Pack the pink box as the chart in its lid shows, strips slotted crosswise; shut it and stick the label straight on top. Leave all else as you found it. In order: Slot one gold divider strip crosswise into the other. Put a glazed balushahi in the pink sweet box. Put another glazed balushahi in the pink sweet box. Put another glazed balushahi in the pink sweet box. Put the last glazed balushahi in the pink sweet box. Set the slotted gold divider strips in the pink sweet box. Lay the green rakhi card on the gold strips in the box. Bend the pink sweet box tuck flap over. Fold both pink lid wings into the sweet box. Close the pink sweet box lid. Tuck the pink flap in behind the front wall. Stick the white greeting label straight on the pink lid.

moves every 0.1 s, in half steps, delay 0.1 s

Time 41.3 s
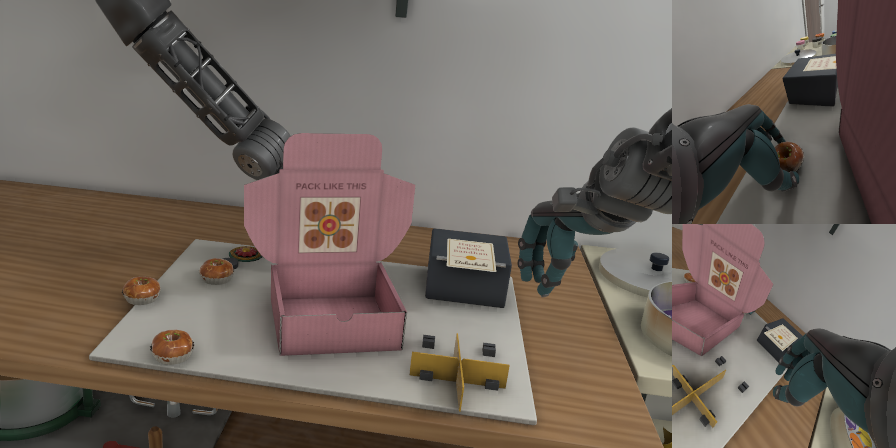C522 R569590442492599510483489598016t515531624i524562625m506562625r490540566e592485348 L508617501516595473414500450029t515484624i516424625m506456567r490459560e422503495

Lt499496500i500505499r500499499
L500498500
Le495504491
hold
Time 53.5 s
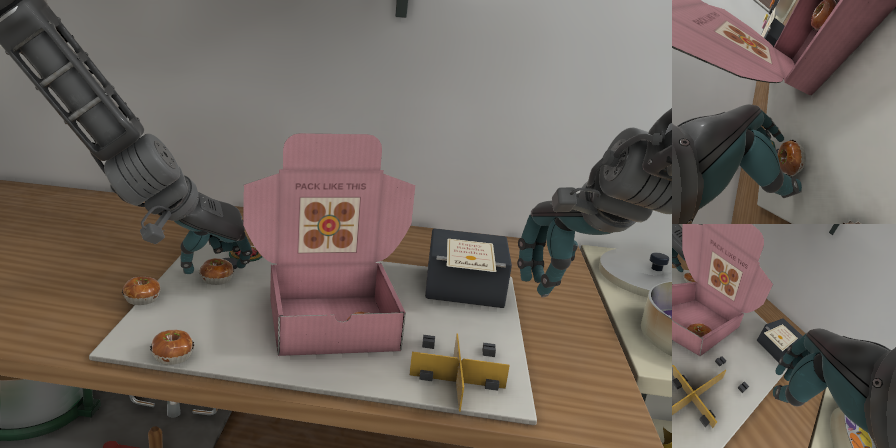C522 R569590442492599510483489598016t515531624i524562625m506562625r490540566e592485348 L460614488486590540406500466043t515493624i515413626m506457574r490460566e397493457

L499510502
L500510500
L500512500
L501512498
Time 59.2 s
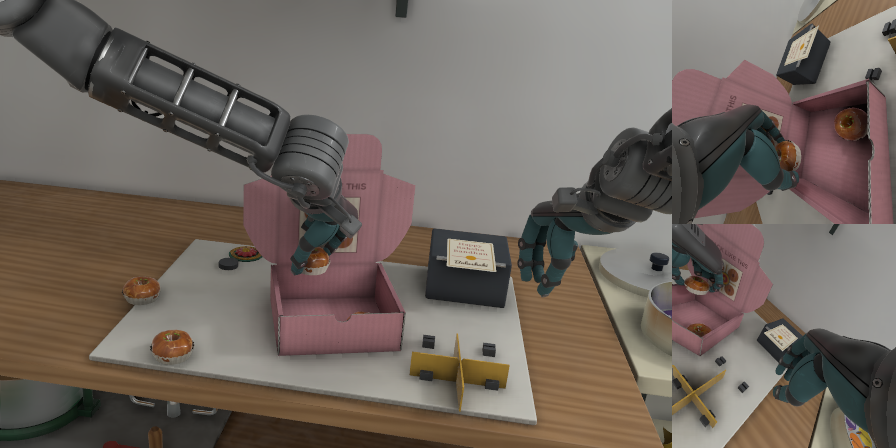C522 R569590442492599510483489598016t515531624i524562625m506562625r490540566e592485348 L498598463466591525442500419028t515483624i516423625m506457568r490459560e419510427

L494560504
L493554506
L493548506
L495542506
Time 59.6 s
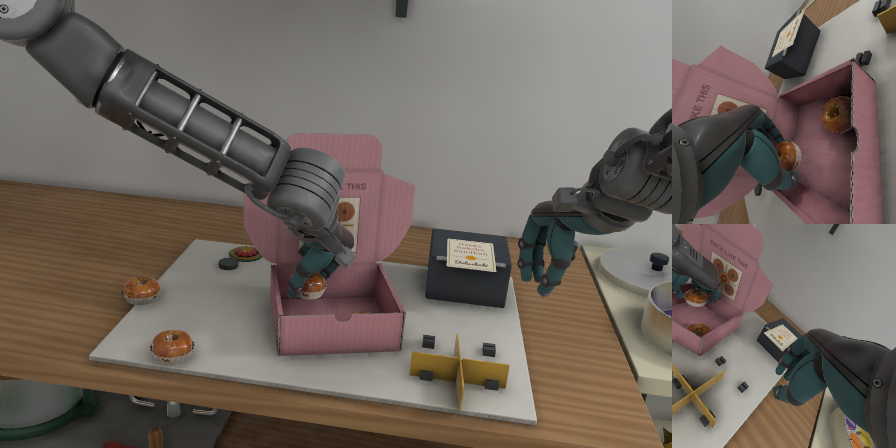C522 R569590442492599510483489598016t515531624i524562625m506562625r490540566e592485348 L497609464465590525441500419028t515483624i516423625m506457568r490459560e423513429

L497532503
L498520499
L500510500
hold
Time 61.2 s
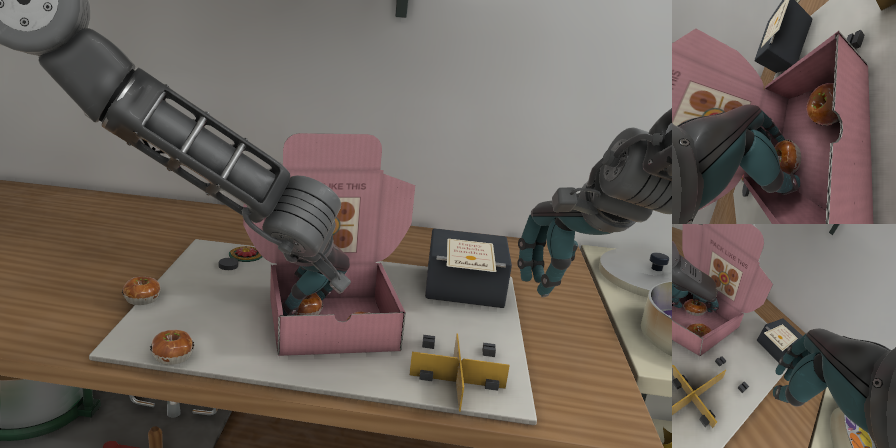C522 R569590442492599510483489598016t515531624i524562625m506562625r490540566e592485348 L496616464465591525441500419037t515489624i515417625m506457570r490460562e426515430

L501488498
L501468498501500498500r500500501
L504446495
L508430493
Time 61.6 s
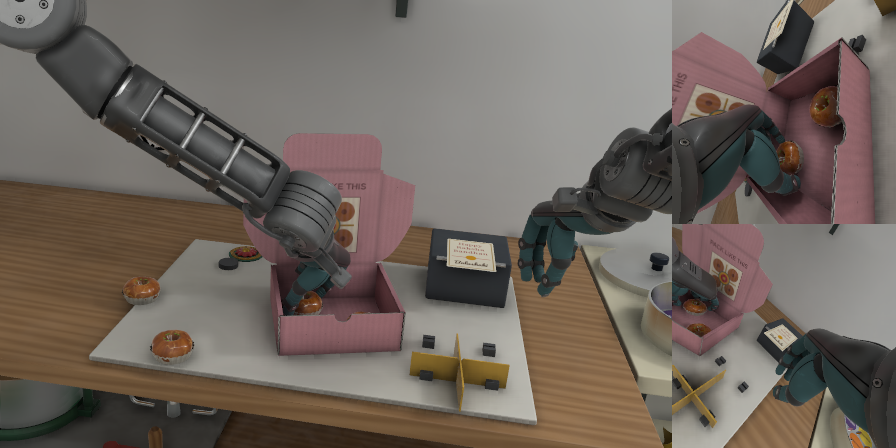C522 R569590442492599510483489598016t515531624i524562625m506562625r490540566e592485348 L496613464466591525441500419037t515489624i515417625m506457574r490460565e425514429

L500430485500494500500e472478489
L479442475500484500500
L454462466498470499500
L435484455499456497500
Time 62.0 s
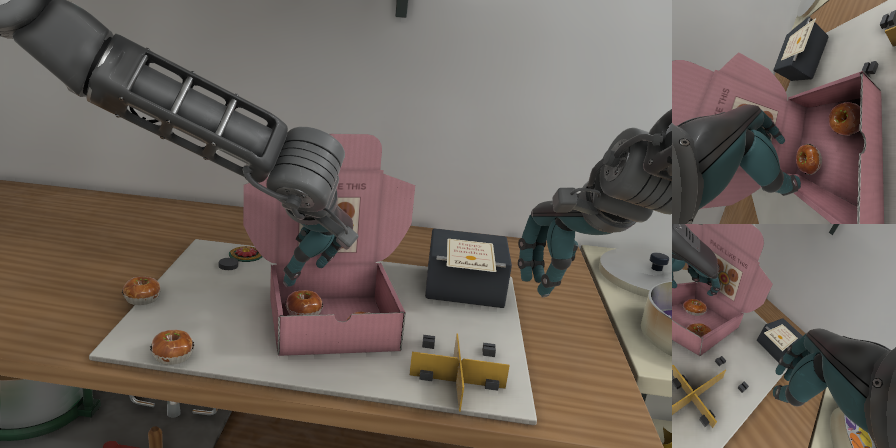C522 R569590442492599510483489598016t515531624i524562625m506562625r490540566e592485348 L495600461465591523445500416037t515489624i515417625m506457574r490460566e419510427

L424502450501448498500
L417508445501444498500
L415508446500444500500
L410508446500444500500
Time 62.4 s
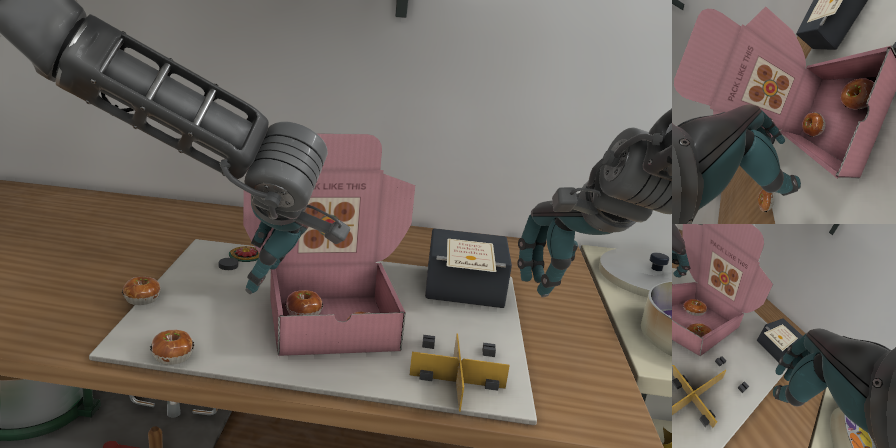C522 R569590442492599510483489598016t515531624i524562625m506562625r490540566e592485348 L480598451461592510477501403037t515489624i515417625m506457574r490460566e417504418

L415510446500444500500
L420512448501444498500
L433524459499452497500
L449542468498468499500
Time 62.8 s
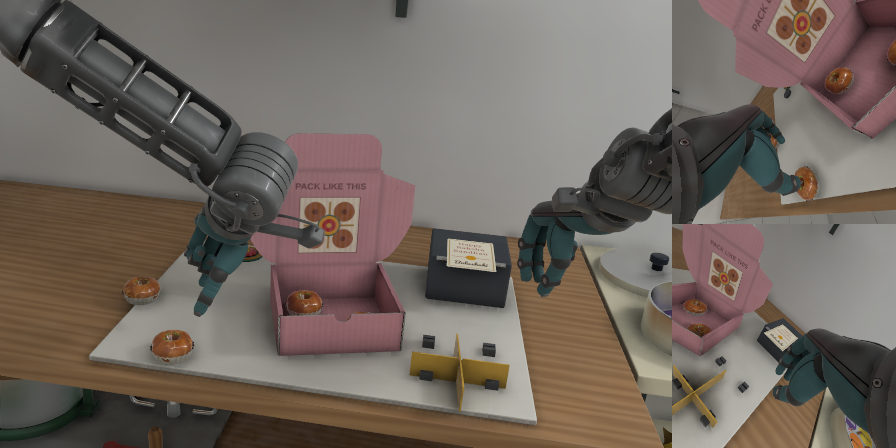C522 R569590442492599510483489598016t515531624i524562625m506562625r490540566e592485348 L463600439462592494517501401037t515489624i515417625m506457574r490460566e415497411

L469546481500482500500
L486532492
L496516498
hold
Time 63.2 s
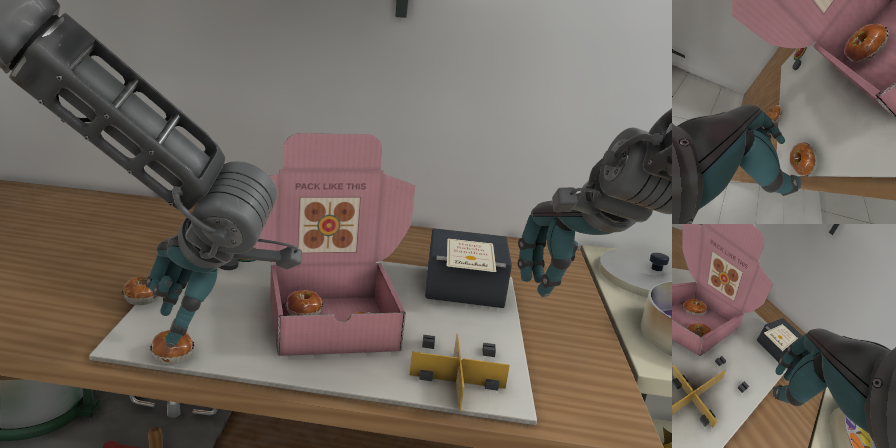C522 R569590442492599510483489598016t515531624i524562625m506562625r490540566e592485348 L455608435464592488533500406037t515489624i515417625m506457574r490460566e418498410

hold
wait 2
L502502501t500505500i500495500
L504506502
L505510502t500504500
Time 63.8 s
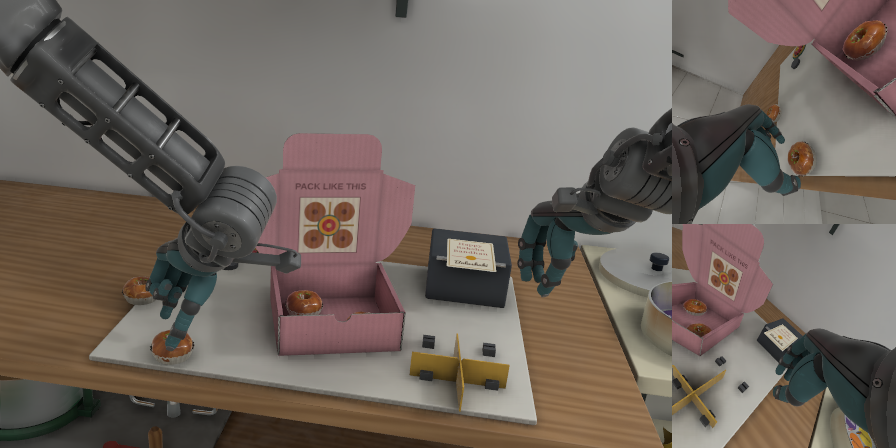C522 R569590442492599510483489598016t515531624i524562625m506562625r490540566e592485348 L455609435464592488532500405038t515490624i515416625m506457574r490460566e418498410

L505510502
L504510502
L502510501
L500510500
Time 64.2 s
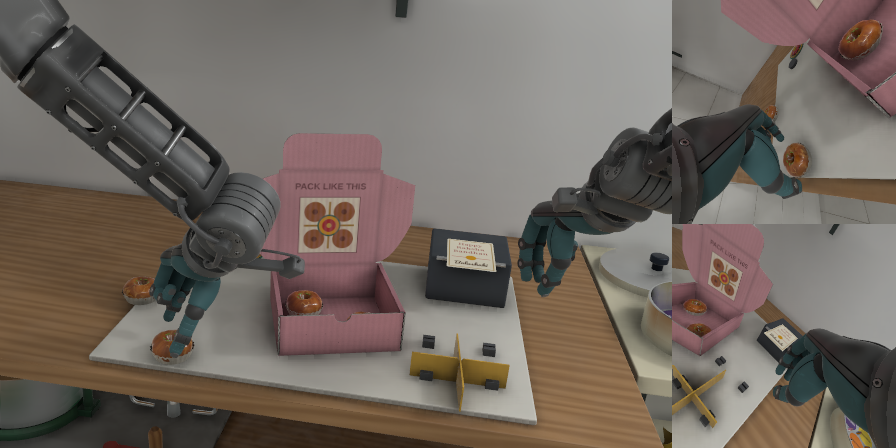C522 R569590442492599510483489598016t515531624i524562625m506562625r490540566e592485348 L456611435464592488532500405044t515494624i515413625m506457574r490460566e419500410

L502510501
L502510501
L500512500
L498512499
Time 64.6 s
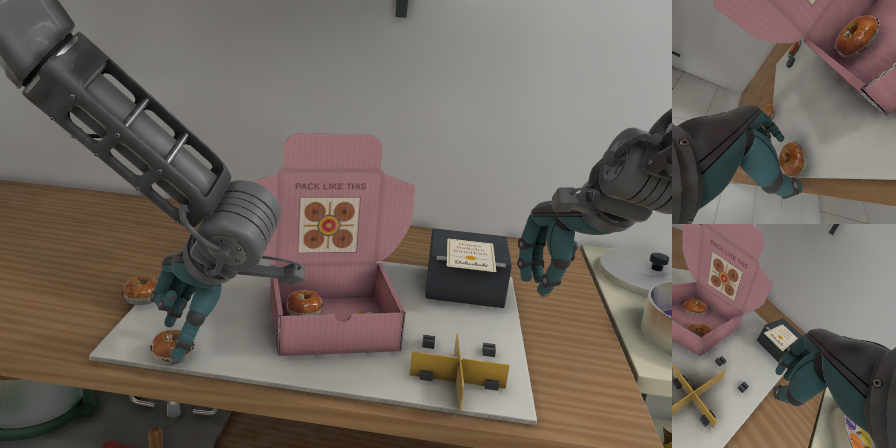C522 R569590442492599510483489598016t515531624i524562625m506562625r490540566e592485348 L456613435464592488532500405044t515494624i515413625m506457574r490460566e421501410

L500512500
L500510500
L500510500e503508508
L500510500
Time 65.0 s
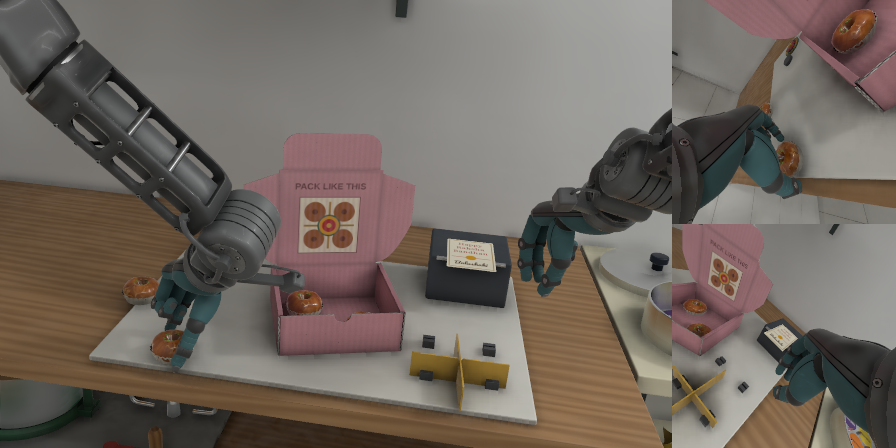C522 R569590442492599510483489598016t515531624i524562625m506562625r490540566e592485348 L456615435464592488532500405044t515494624i515413625m506457574r490460566e422502410

L502512501
L501512498
L498500499
L498498499
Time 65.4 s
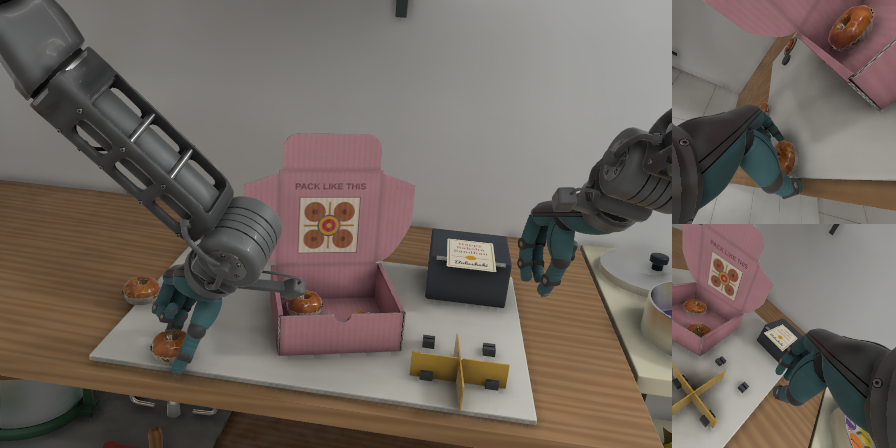C522 R569590442492599510483489598016t515531624i524562625m506562625r490540566e592485348 L456617435463592489532501405045t515494624i514412625m506457574r490460566e423504411

Li501501500
hold
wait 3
L501498498
hold
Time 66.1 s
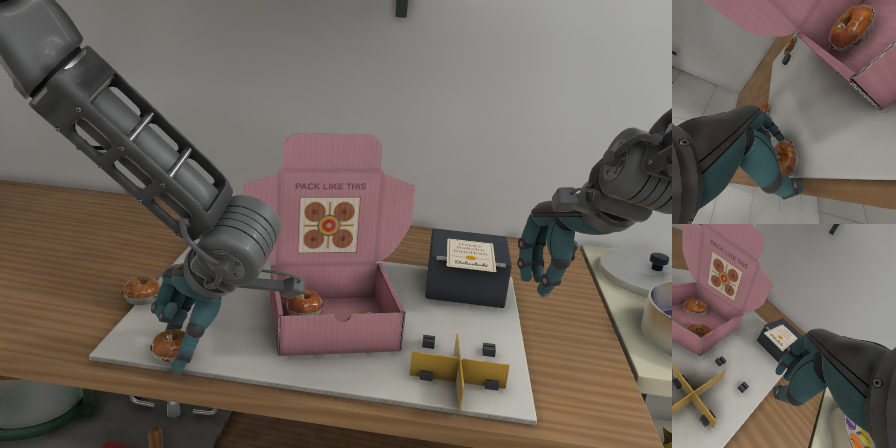C522 R569590442492599510483489598016t515531624i524562625m506562625r490540566e592485348 L456617435464592488532500405045t515494624i515412625m506457574r490460566e422503411

hold
hold
Lt500494500i500506500
hold
Li500506500
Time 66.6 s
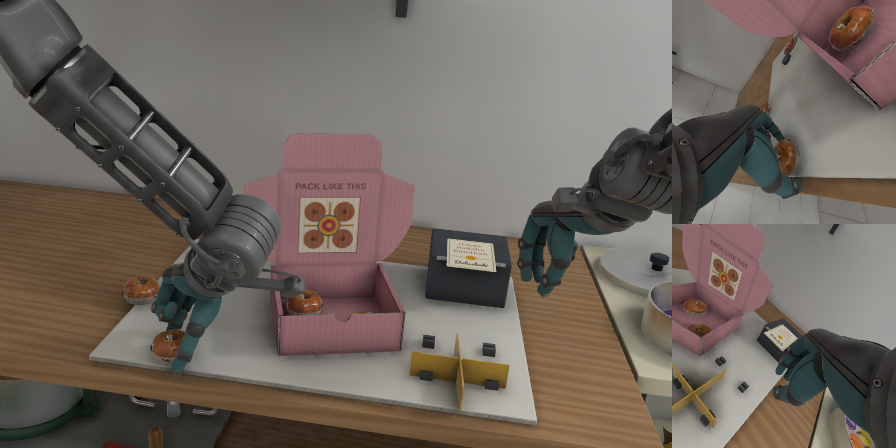C522 R569590442492599510483489598016t515531624i524562625m506562625r490540566e592485348 L456617435464592488532500405040t515492624i515416625m506457574r490460566e422503411

Lt500496500i500506500
Lt500496500
Li500505500
Lt500500501i500501500
Lt500496500i500504500m500500498r500499499
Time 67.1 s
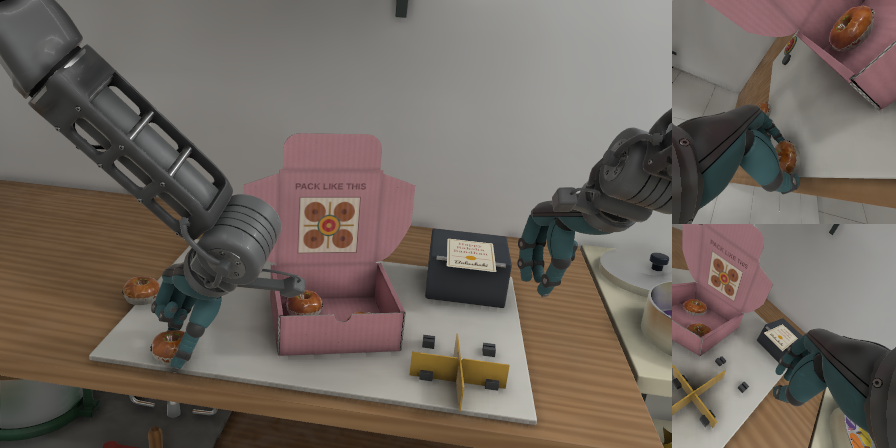C522 R569590442492599510483489598016t515531624i524562625m506562625r490540566e592485348 L456617435464592488532500405033t515487624i515422625m506457574r490460566e422503411

Lm500500497r500500497
Lt500494500i500505500m500500497
Lt500495499i500506499m500500497r500500497
Lm500500497r500500497
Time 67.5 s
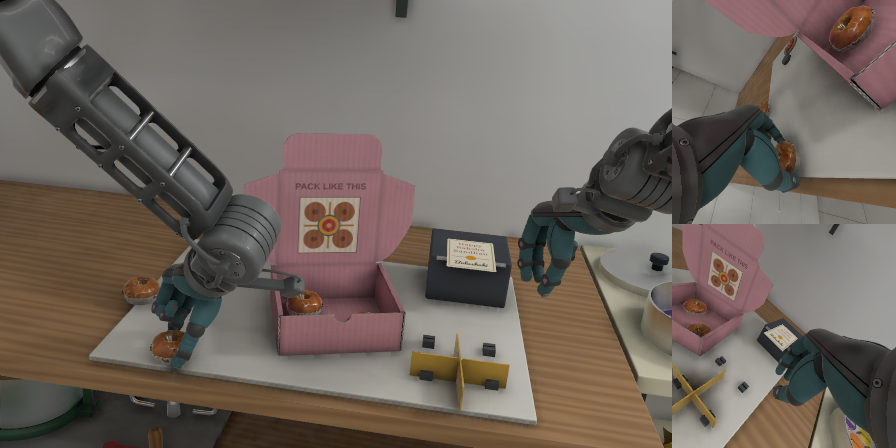C522 R569590442492599510483489598016t515531624i524562625m506562625r490540566e592485348 L456617435464592488532500405031t515486625i515423625m506457571r490460563e422503411

Lt500495499m500500497r500499498
L500492500t500494500r500499498
L500454500
L504414502
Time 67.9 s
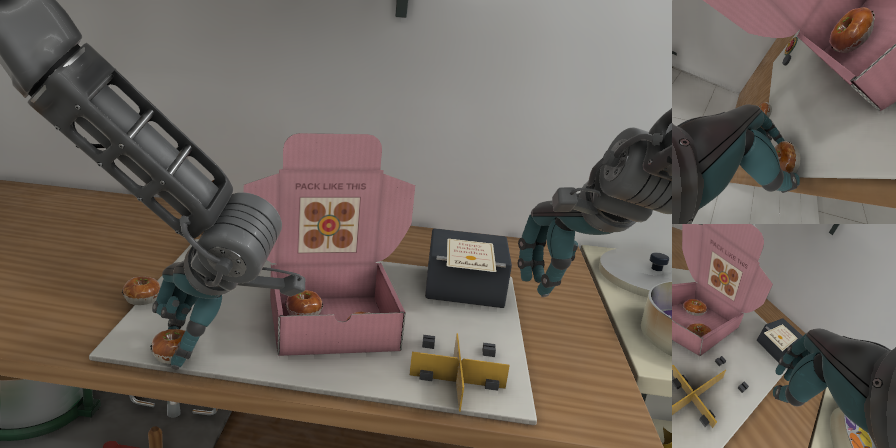C522 R569590442492599510483489598016t515531624i524562625m506562625r490540566e592485348 L456615435464592488532500405030t515485624i515424625m506457568r490459560e422503411

L531406510500494500500
L563426520500486500500
L595458528500480500500
L607484531499478502500e586552484
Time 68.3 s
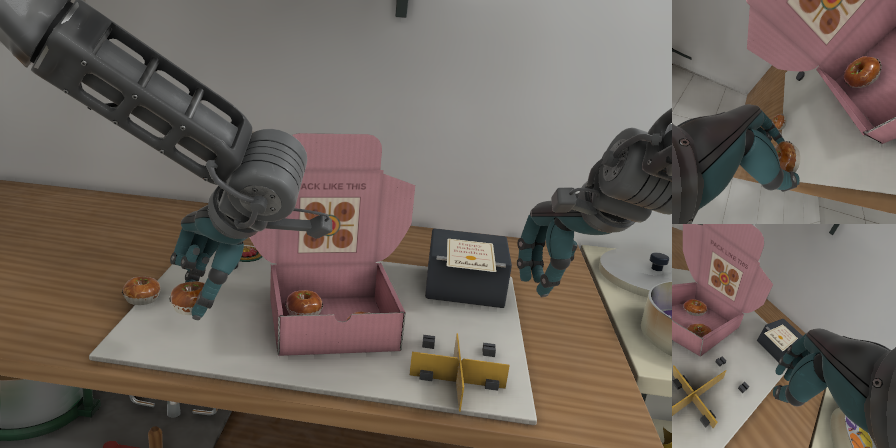C522 R569590442492599510483489598016t515531624i524562625m506562625r490540566e592485348 L465598437465592485538500408029t515485625i515424625m506457568r490459560e419497407

L612498534499478502500
L614500534500478500500
L613500532500478500500
L613500532500478500500
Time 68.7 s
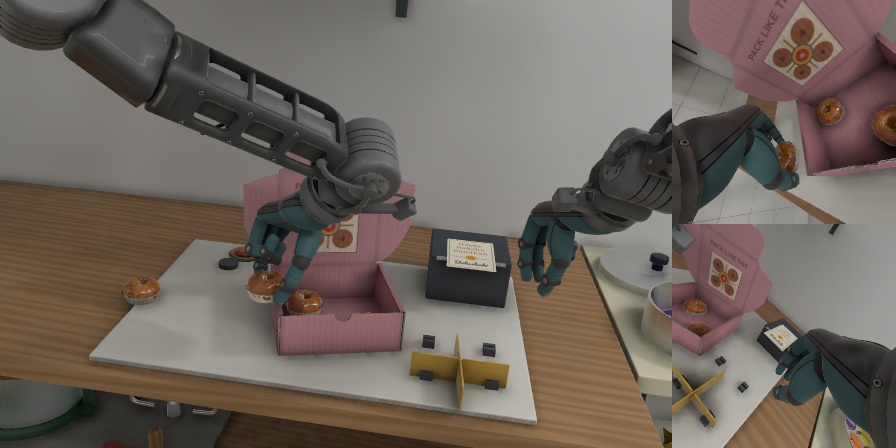C522 R569590442492599510483489598016t515531624i524562625m506562625r490540566e591485348 L488598444467592480553500415029t515484625i515424625m506457568r490459560e439508405

L612500534500478500500e612538525
L604500532501476498500e595540548
L570500530501470498500e560538556
L522500523498466499500e522530552
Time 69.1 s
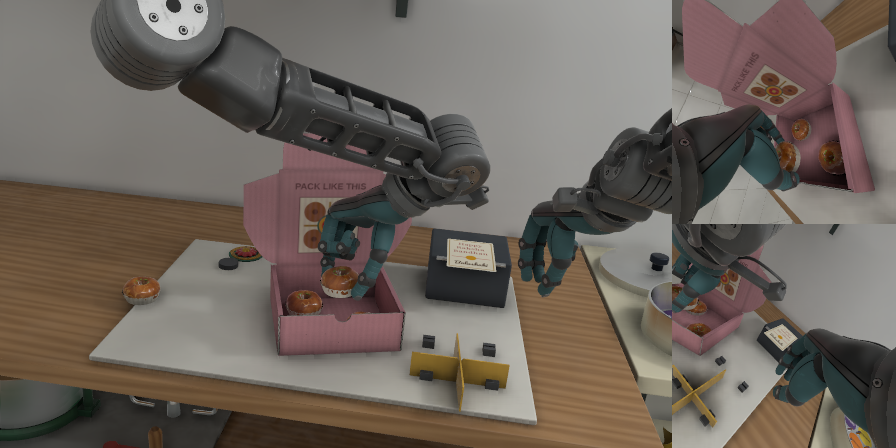C522 R569590442492599510483489598016t515531624i524562625m506562625r490540566e591485348 L510598450471592475566500425029t515484625i515424625m506457568r490459560e462516409

L462500511498470499500t499495499i501505500m500499499e478510519
L423498500498476499500
L429500492499486502500
L464500497500494500500
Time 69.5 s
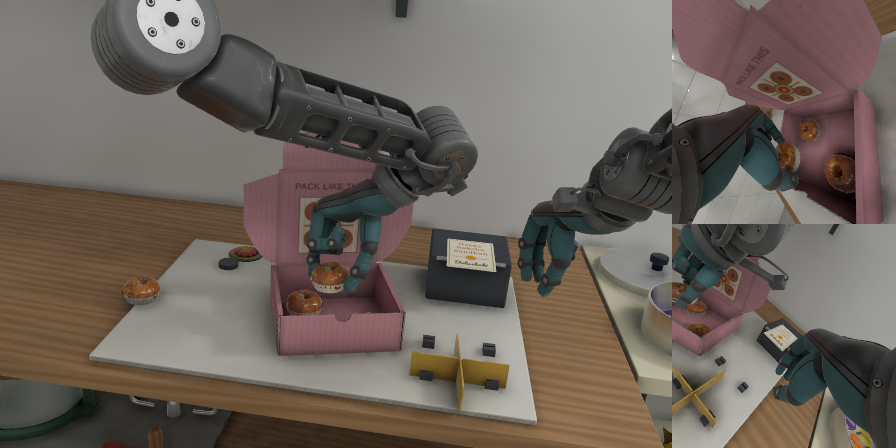C522 R569590442492599510483489598016t515531624i524562625m506562625r490540566e592485348 L502598451477592468580499440029t514484624i515424625m506456567r490459560e460519414

L493500501
L498500499500500500500
hold
hold
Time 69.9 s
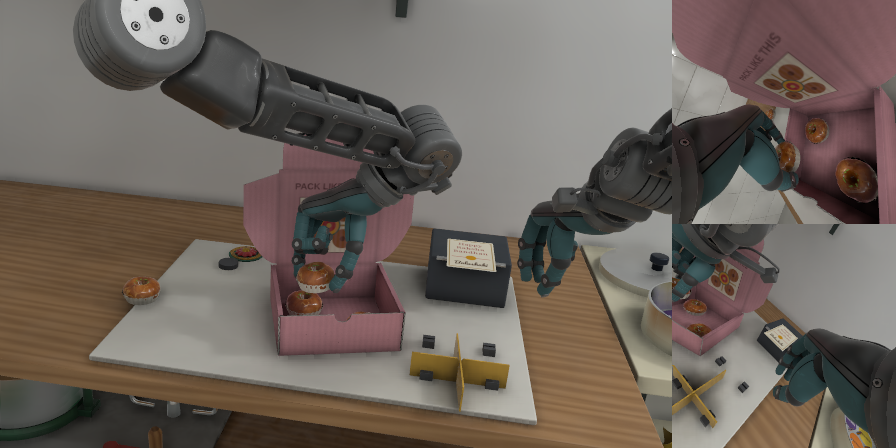C522 R569590442492599510483489598016t515531624i524562625m506562625r490540566e592485348 L500598451477592468581500441029t514484624i516425625m506456567r490459560e457518413

L497526497
L493552492
L492560490
L493554490t501496500
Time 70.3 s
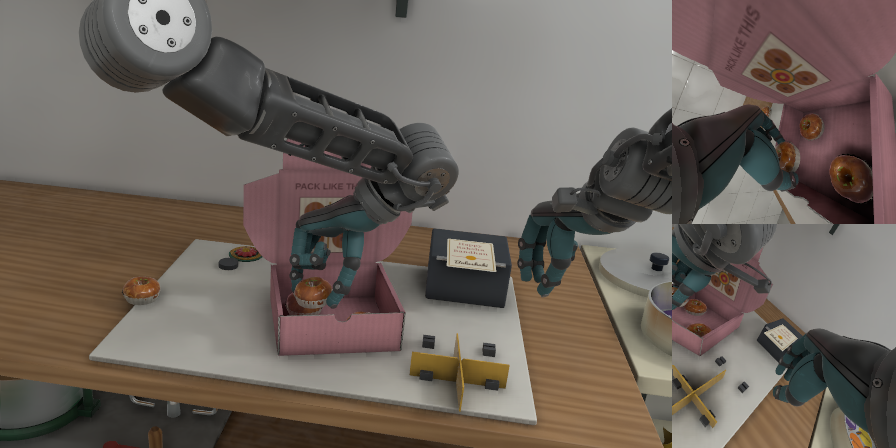C522 R569590442492599510483489598016t515531624i524562625m506562625r490540566e592485348 L499604450477592468581500441029t514484624i516425625m506456567r490459560e458518413

L494548493
L496542494
L497532497500500500500
L498522499e505508513
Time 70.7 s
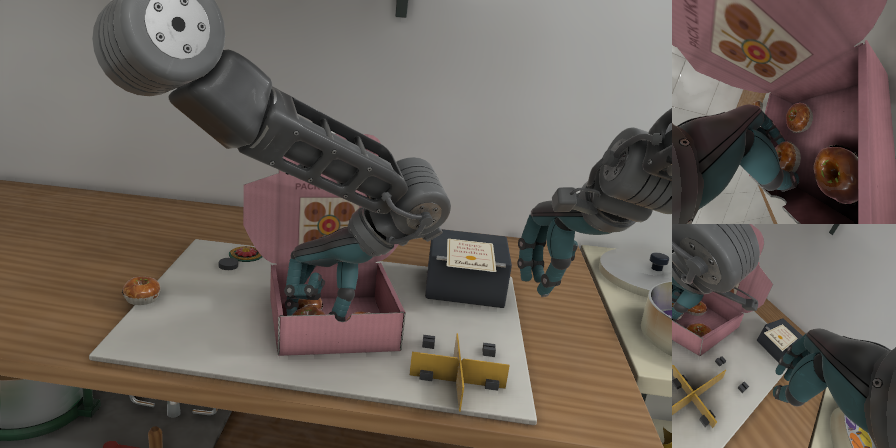C522 R569590442492599510483489598016t515531624i524562625m506562625r490540566e592485348 L498614448477592468581500441029t515484624i516425625m506456567r490459560e460520416

L499512502
L500504500
Lt501494500i500505500
hold
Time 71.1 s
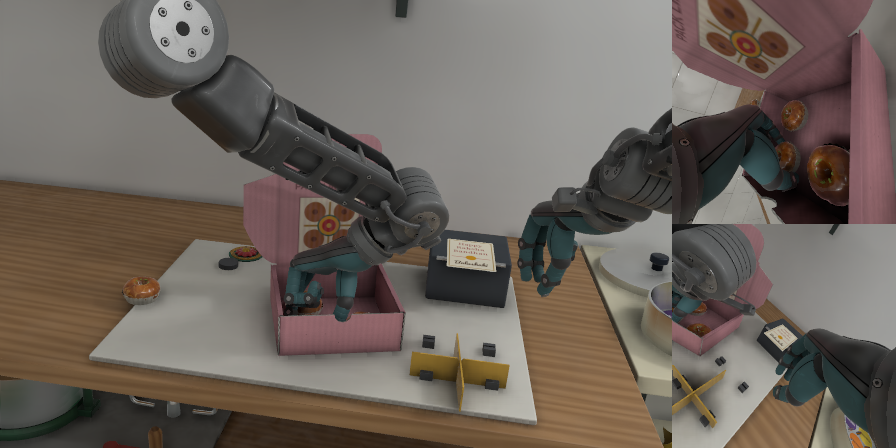C522 R569590442492599510483489598016t515531624i524562625m506562625r490540566e592485348 L498616449477592468581500441029t515484624i515425625m506456567r490459560e461521417

Lt501496500i500504500
Lt500499500i500501500
Lt500502500i500499500
Lt500504500i501497500
Lt500505500i501495500
Lt500506500i500492500m500501503r500501503
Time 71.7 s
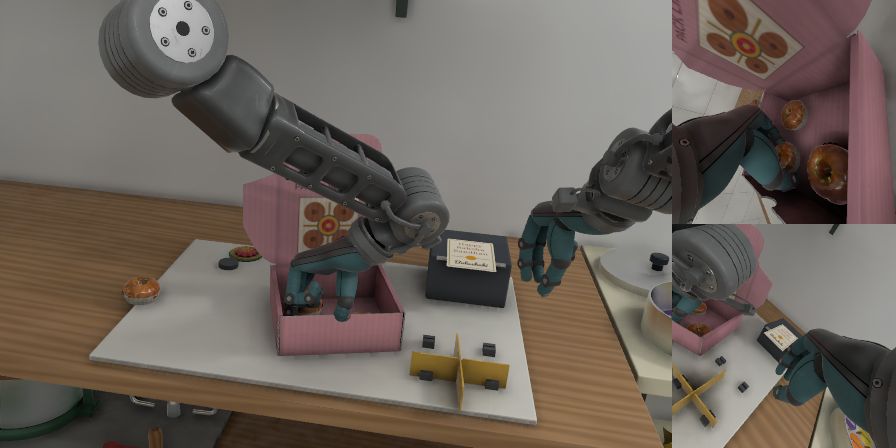C522 R569590442492599510483489598016t515531624i524562625m506562625r490540566e592485348 L498616448477592468580500441031t515486625i515424626m506456567r490459560e461521417

Lt500503500i500492500m500501505r500501504
Lt500501500i499493500m500500505r500501505
Lt500499500m500500504
hold
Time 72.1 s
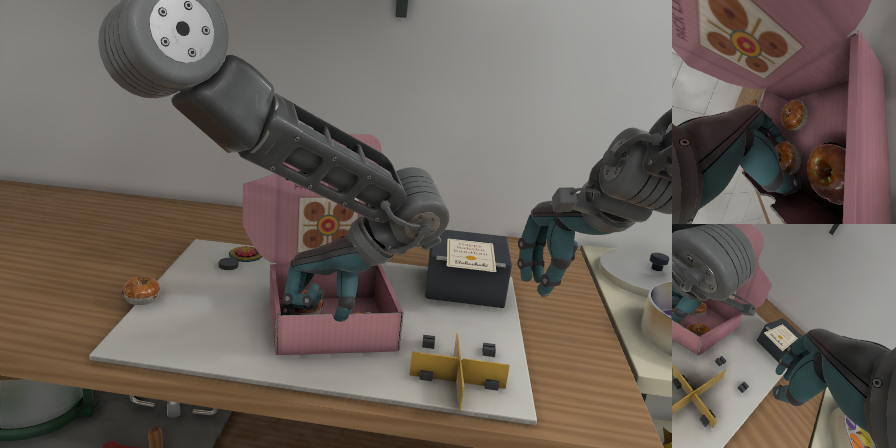C522 R569590442492599510483489598016t515531624i524562625m506562625r490540566e592485348 L498616448477592468581500441039t515490625i515416626m506457571r490460564e461521417

L500496500i500502500m500500502r500500501
L502478501i500503500
L503454503
L506434507
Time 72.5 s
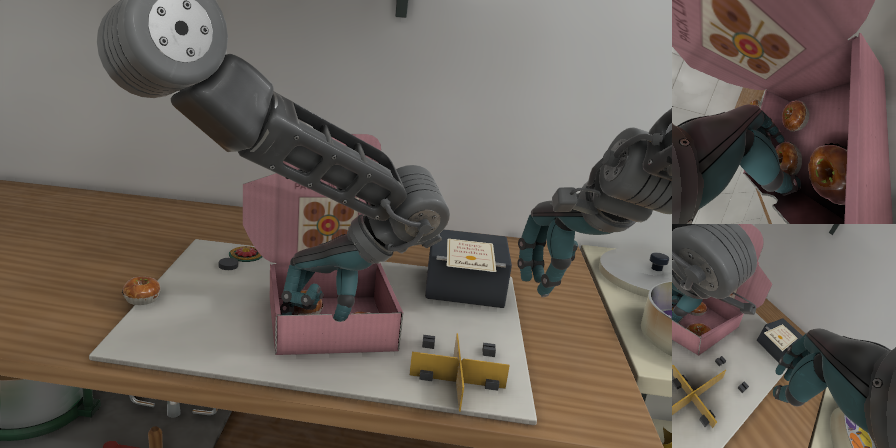C522 R569590442492599510483489598016t515531624i524562625m506562625r490540566e592485348 L498615449477592468581500441038t515489625i515416626m506456574r490460566e460520417

L501426512503500499500
L480432511508504493500e445482481
L451448511516512485500
L422470513524520476500
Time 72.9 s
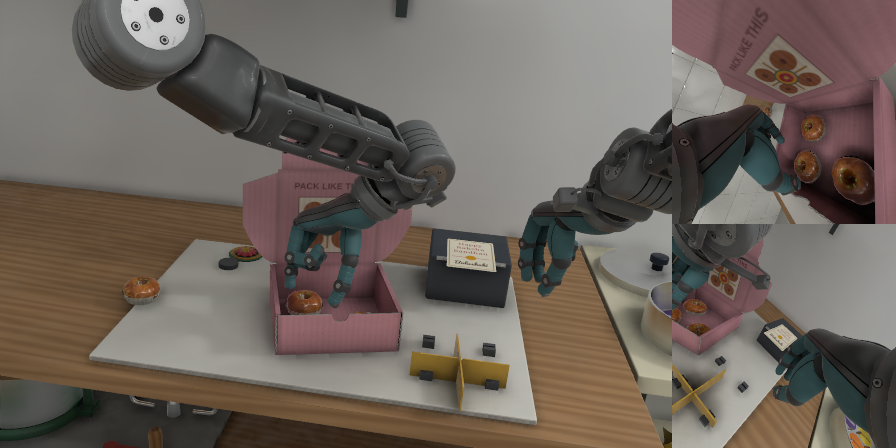C522 R569590442492599510483489598016t515531624i524562625m506562625r490540566e592485348 L498601451479593471580499440038t515489625i515417626m506456574r490460566e454517412

L406488514530526468500
L395498514534530465500
L392500515532530464500
L394502520528526467500
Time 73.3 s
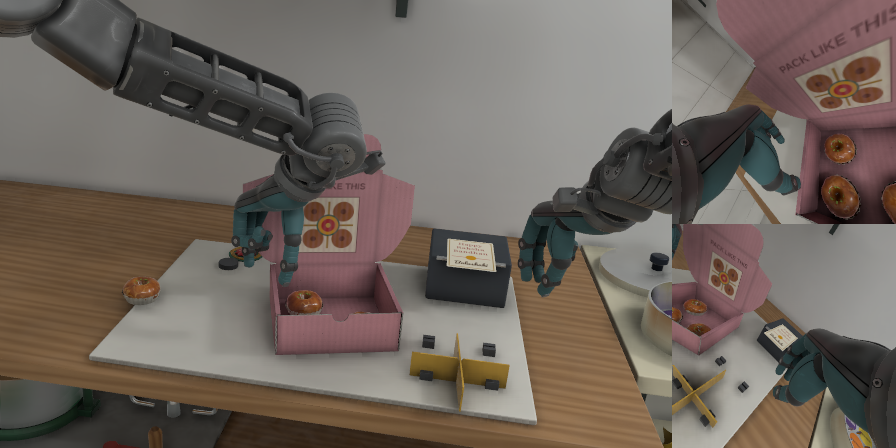C522 R569590442492599510483489598016t515531624i524562625m506562625r490540566e592485348 L480597454496600492568497427038t515489625i515417626m506456574r490460566e424505412

L394506526523520473500e388420568
L393510532518514480500e411432574
L391512536514512484500e427444588
L392514539513510486500e442450588
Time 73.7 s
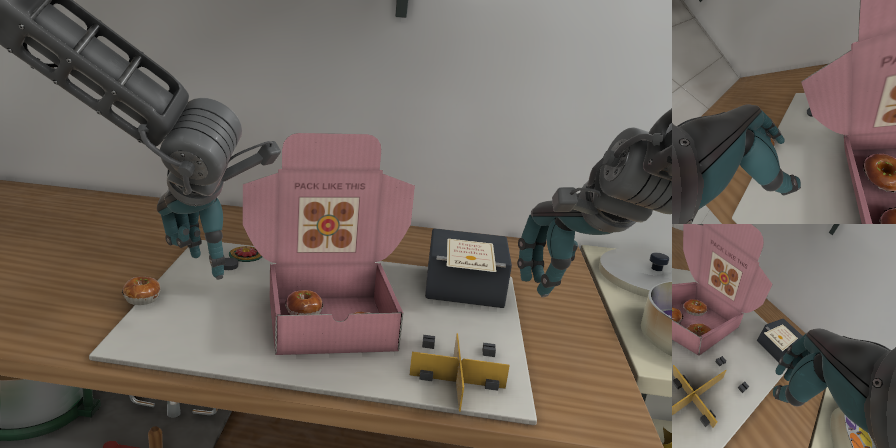C522 R569590442492599510483489598016t515531624i524562625m506562625r490540566e592485348 L459598460516598508555497417038t515489625i515417626m506456574r490460566e400488425

L397518539512510488500e458462587
L413536531509508491500e482486553
L435552523507504494500e502512519
L467546509504502495500
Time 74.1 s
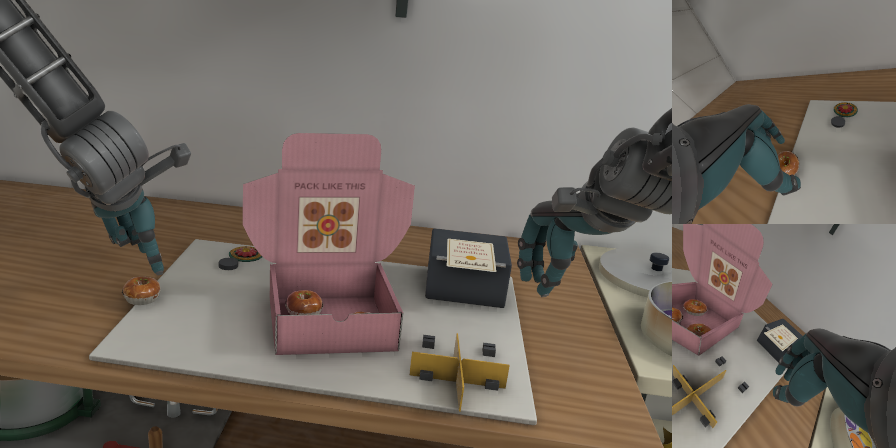C522 R569590442492599510483489598016t515531624i524562625m506562625r490540566e592485348 L439602468525596514549500413038t515489625i515417626m506456574r490460566e391481441

L489526504501500498500
L499510502
hold
hold
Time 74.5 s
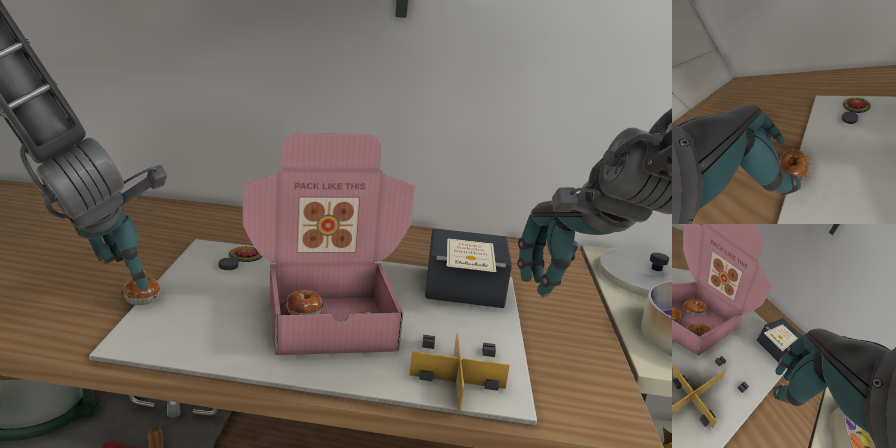C522 R569590442492599510483489598016t515531624i524562625m506562625r490540566e592485348 L434609470527595515548500412038t515489625i515417626m506456574r490460566e393484441

hold
Lt500504500i500496500
L503502499
L504506500
L506510501
L505510502
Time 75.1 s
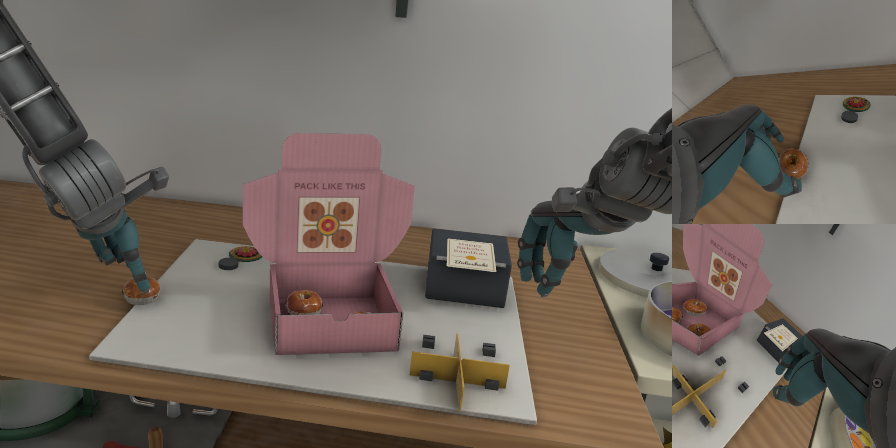C522 R569590442492599510483489598016t515531624i524562625m506562625r490540566e592485348 L435609470527595515548500413043t515493625i515413626m506456574r490460566e393485440

L505508502
L504508502
L502510501
L500512500
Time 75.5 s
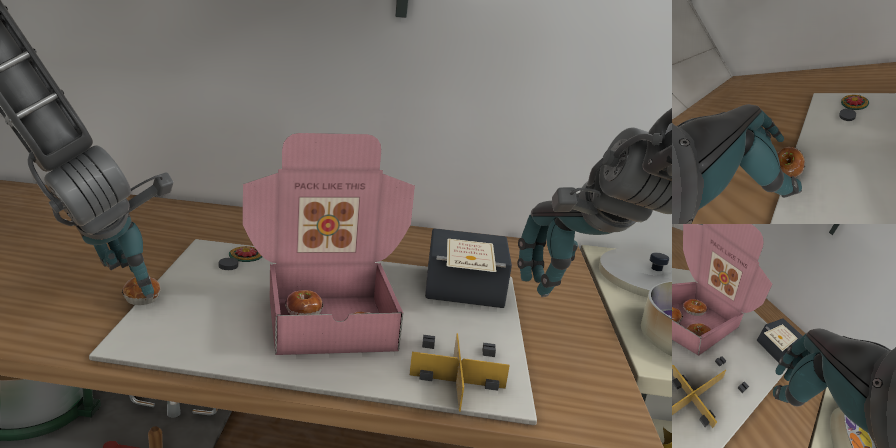C522 R569590442492599510483489598016t515531624i524562625m506562625r490540566e592485348 L436611470527595515548500413043t515493625i515413626m506456574r490460566e395486439

L500512500
L500510500
L500510500
L500510500
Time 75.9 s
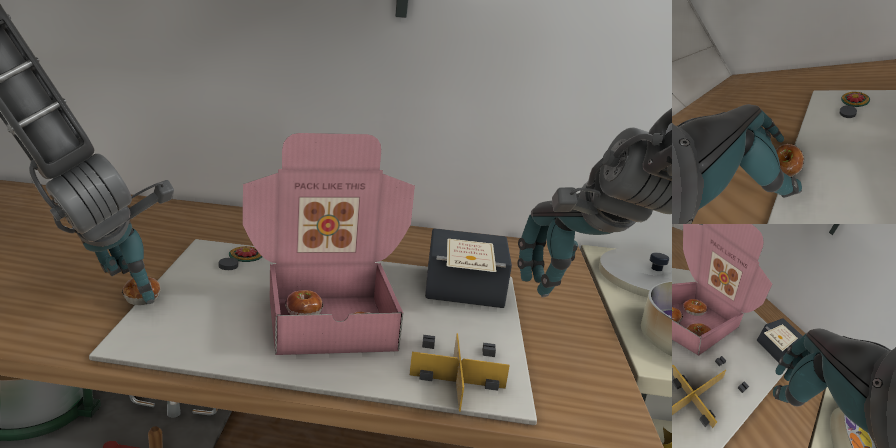C522 R569590442492599510483489598016t515531624i524562625m506562625r490540566e592485348 L436614470527595515548500413043t515493625i515413626m506456574r490460566e396488438

L500512500
L500512500
L500510500
L501508498
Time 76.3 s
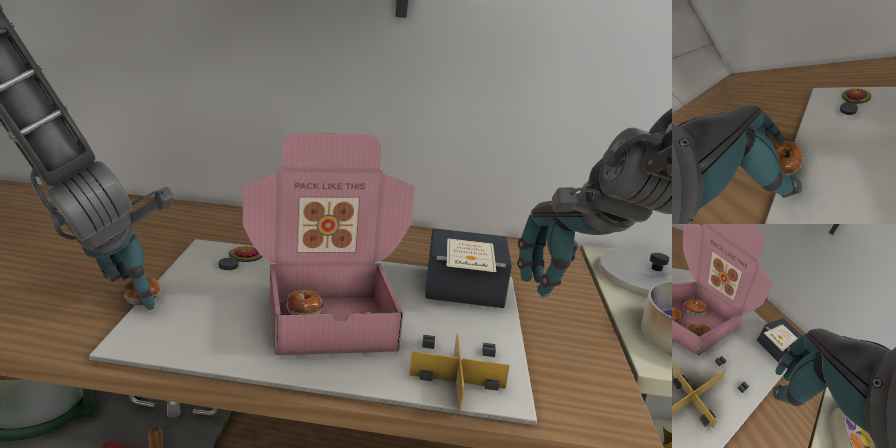C522 R569590442492599510483489598016t515531624i524562625m506562625r490540566e592485348 L436616470527595515548500413043t515493625i515413626m506456574r490460566e397490438

hold
L500500500
hold
Lt500501500
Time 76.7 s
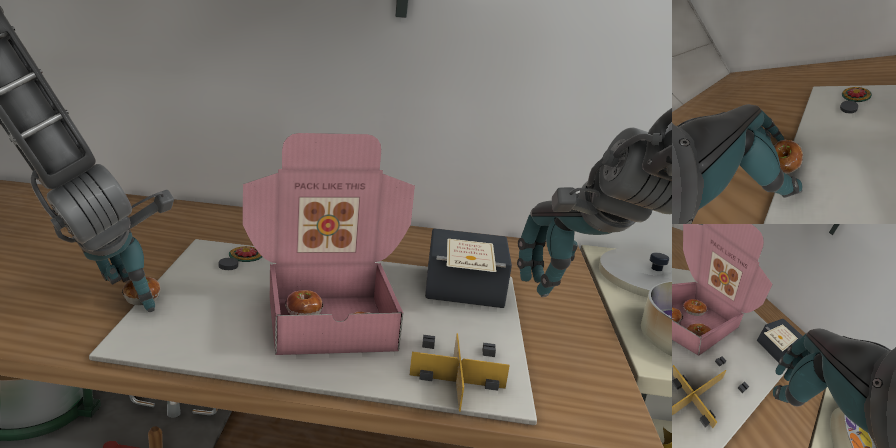C522 R569590442492599510483489598016t515531624i524562625m506562625r490540566e592485348 L436617470527595515548500413043t515493625i515413626m506456574r490460566e397490438

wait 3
Lt500497500i501503500
hold
Li500504500
Lt500497500i500504500
L500500500t500497500i500504500
Lt500497500i500504500
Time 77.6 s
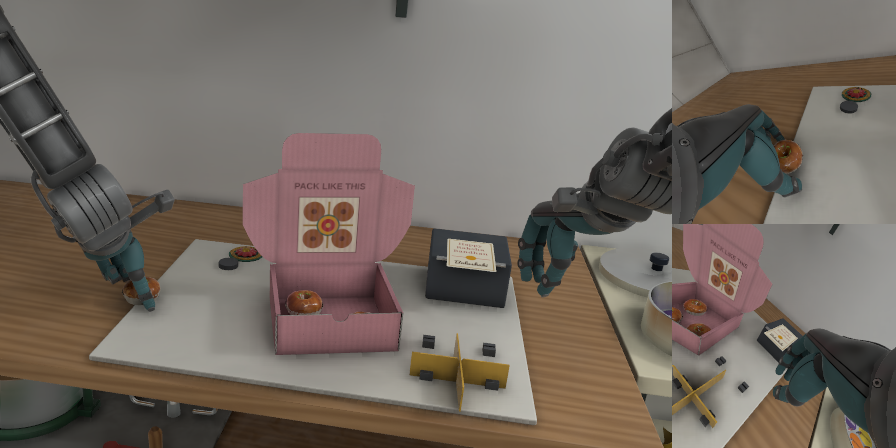C522 R569590442492599510483489598016t515531624i524562625m506562625r490540566e592485348 L436616470527595515548500413039t515491625i515418626m506456574r490460566e397491438

Lt500497500i500505500
Lt500496500i500505500
Li500505500
Lt500496500i500506500
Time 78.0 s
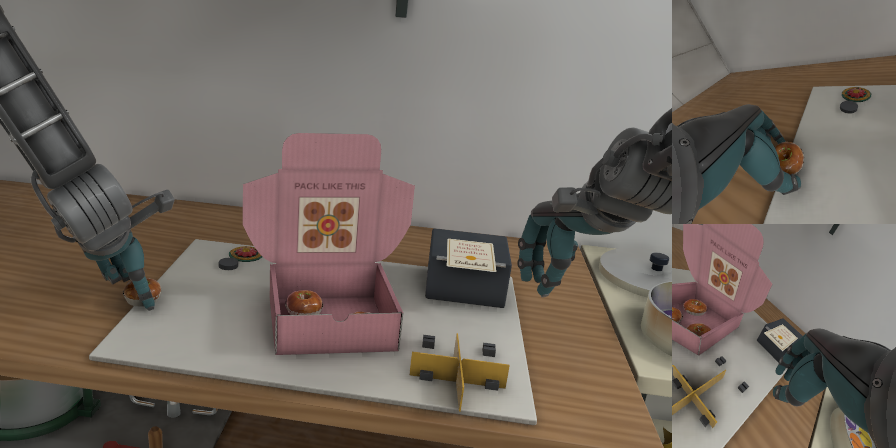C522 R569590442492599510483489598016t515531624i524562625m506562625r490540566e592485348 L436616470527595515548500413034t515488625i515423626m506456574r490460566e397491438

Lt500499500i500503500
Lt500495500i500505499m500500498r500500498
Lm500500497r500500497
Lt500493499i501506499m500500497
Lm500500497r500500497
